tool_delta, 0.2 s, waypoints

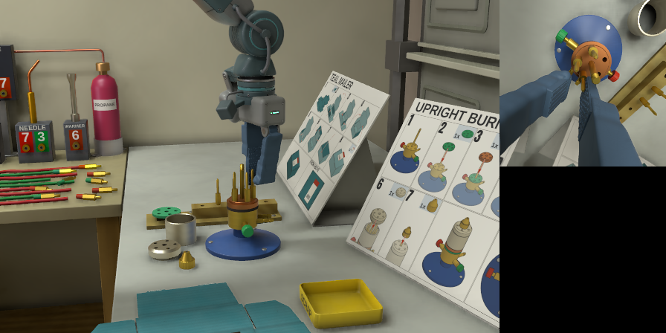R 9 304 1036, 0 100 0, -49 0 87, 16. Base. Camera 427, 0 26 96, 100 1 0

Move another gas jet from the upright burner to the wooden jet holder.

R500500500501499500484 B500500500
